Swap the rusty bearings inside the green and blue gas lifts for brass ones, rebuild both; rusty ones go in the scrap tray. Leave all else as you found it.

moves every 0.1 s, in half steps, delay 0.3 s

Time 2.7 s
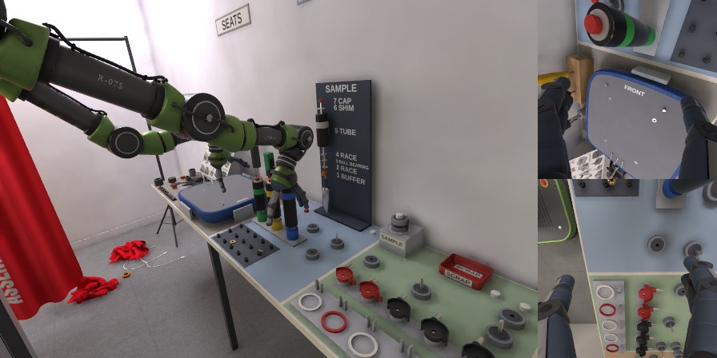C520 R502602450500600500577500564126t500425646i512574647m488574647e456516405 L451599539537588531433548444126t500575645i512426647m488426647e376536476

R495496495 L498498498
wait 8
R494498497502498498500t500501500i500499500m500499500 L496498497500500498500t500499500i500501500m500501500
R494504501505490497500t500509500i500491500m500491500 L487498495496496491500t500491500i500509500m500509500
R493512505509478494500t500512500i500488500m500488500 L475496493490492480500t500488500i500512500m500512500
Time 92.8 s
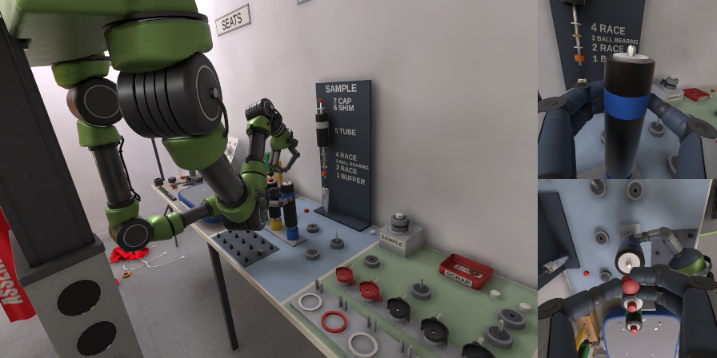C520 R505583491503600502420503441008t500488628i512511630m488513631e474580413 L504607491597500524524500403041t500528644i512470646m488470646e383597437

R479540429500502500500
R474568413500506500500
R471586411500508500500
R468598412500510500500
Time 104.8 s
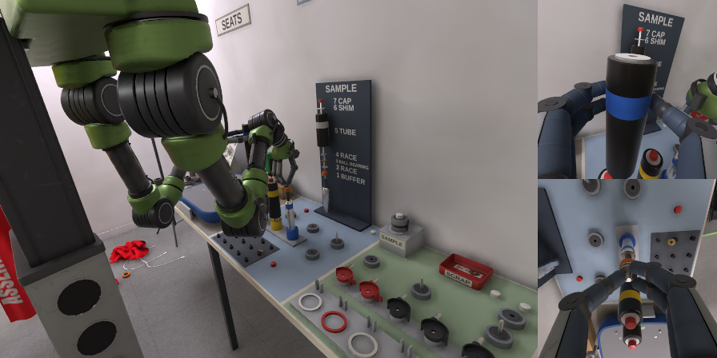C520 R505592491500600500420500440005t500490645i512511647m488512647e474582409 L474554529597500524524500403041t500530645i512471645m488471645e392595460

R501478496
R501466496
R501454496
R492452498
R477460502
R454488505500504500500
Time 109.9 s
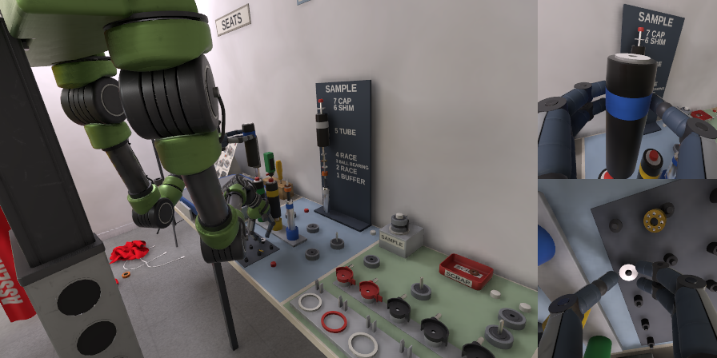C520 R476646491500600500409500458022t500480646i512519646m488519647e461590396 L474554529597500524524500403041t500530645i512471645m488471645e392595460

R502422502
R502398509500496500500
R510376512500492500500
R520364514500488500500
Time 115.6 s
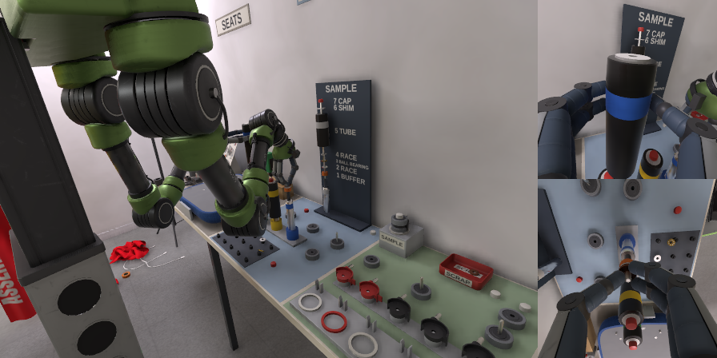C520 R505592491500600499420500440005t500489645i512510647m488512647e474582410 L474554529597500524524500403041t500530645i512471645m488471645e392595460

R549478471
R585500451502504498500
R613516434503508496500 Lt500461482m500532489
R633526422505514495500
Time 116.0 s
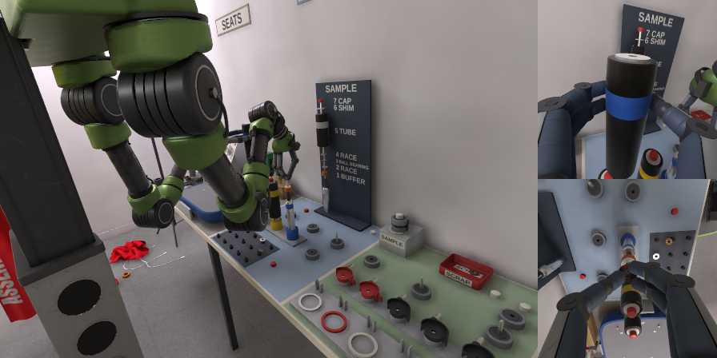C520 R506585491500600500420500440005t500489645i512510647m488511647e475580412 L474554529597500524524500403041t500530645i512471645m488471645e392595460

R645532416505518493500
R647536415505520493500
R649540413506522491500
R648542413508524491500
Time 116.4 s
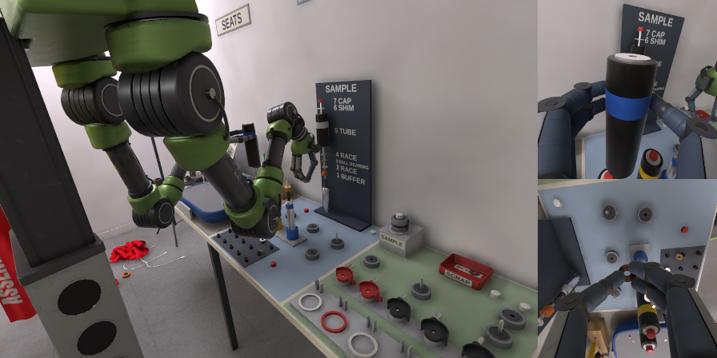C520 R525587481502600501417502444005t500489645i512510647m488511646e481582407 L474554529597500524524500403041t500530645i512471645m488471646e392595460

R648546413508526491500
R648548413508526489500
R648550413508528489500
R646552412508528489500
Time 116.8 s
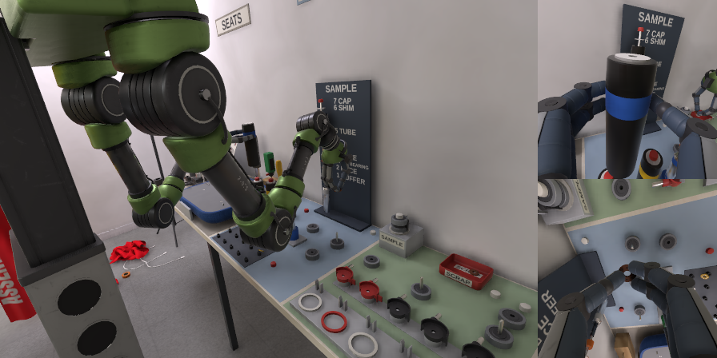C520 R549594468506600505411507455005t500489645i512510647m488511646e487585398 L474554529597500524524500403041t500530645i512471645m488471646e392595460

R643554414508528489500
R643556414508526489500
R643558416506524489500
R641562416506524489500
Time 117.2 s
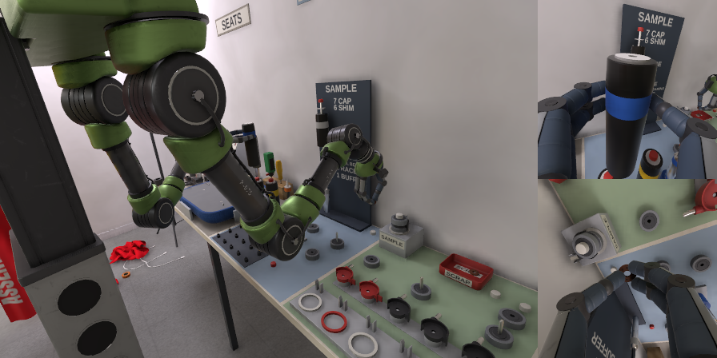C520 R573602455512599507406513470005t500489645i512510647m488511646e493586391 L474554529597500524524500403041t500530645i512471645m488471646e392595460

R639566417506522491500
R637572417506520491500
R634576418505516493500
R621580424
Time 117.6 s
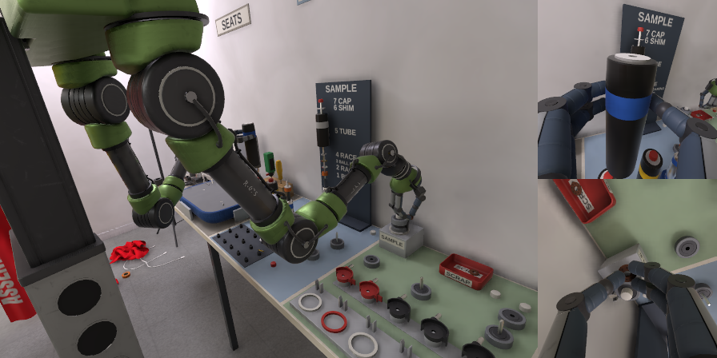C520 R597612441518598509403519483005t500489645i512510647m488511646e500585387 L474554529597500524524500403041t500530645i512471645m488471646e392595460

R605580433503506496500
R575570451
R547558468
R522536484
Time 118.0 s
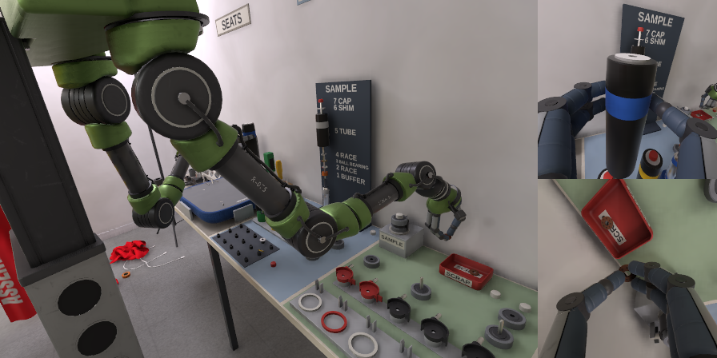C520 R618625429521597510403522492005t500489645i512510647m488511646e510580384 L474554529597500524524500403041t500530645i512471645m488471646e392595460

hold
hold
hold
hold
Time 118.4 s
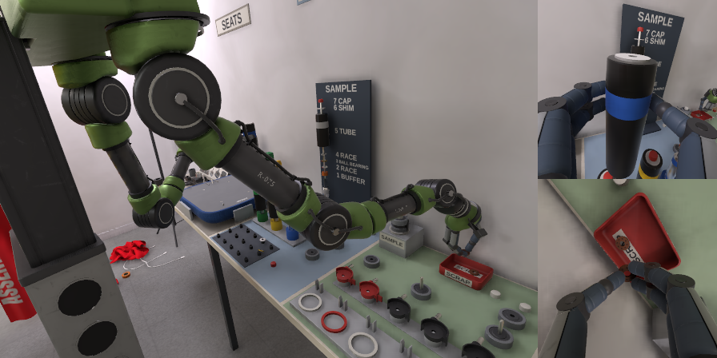C520 R626634424521597510403522493005t500489645i512510647m488511646e517576383 L474554528597500524524500403041t500530645i512471645m488471646e392595460

hold
hold
R498498502
hold
R498496502
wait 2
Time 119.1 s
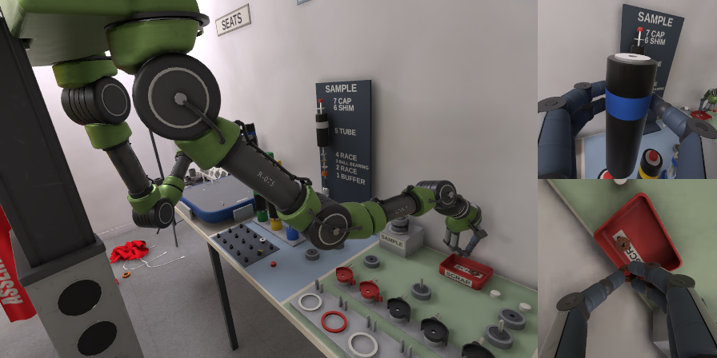C520 R626635424522597510403523493005t500489645i512510647m488511646e517575383 L474554529597500524524500403041t500530645i512471645m488471646e392595460

hold
R494506497497500506500
R493516495493500513500
R491526492492500519500
R491530492492500521500
R493538495493500515500
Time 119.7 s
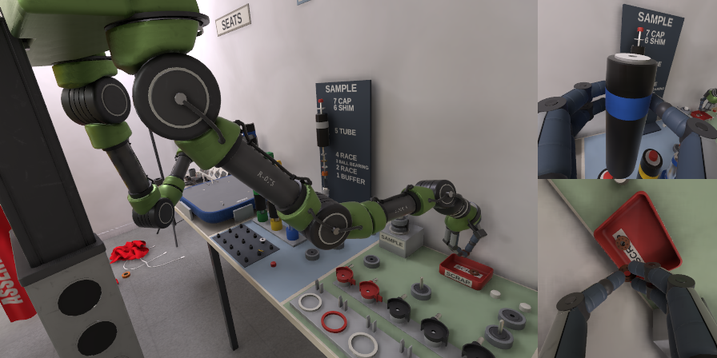C520 R626635424521597510403522493005t500489645i512510647m488511646e518575383 L474554529597500524524500403041t500530645i512471645m488471646e392595460

R495544495496500509500
R496548497
R496542497
R498528498
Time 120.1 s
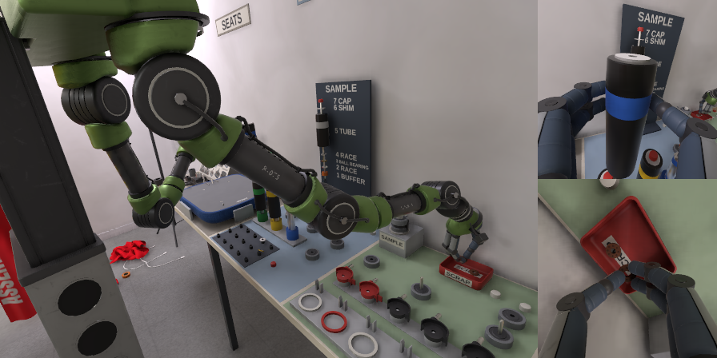C520 R625640423511599505401512492005t500489645i512510647m488511646e523570385 L474554529597500524524500403041t500530645i512471645m488471646e392595460

R496514497
hold
hold
hold
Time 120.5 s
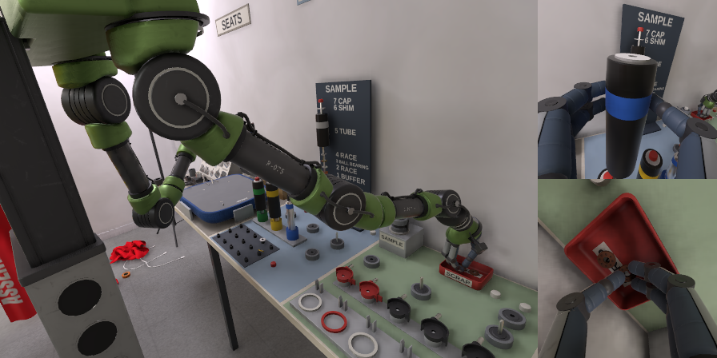C520 R625647423509599505401510492005t500489645i512510647m488511646e526567387 L474554529597500524524500403041t500530645i512471645m488471646e392595460

hold
R498498500m500493497
R498500500t500506497i500495497m500496498
Rt500498499i500503499m500502499
Rt500493500i500508500m500506500
R498494498t500492501i500509501m500507501
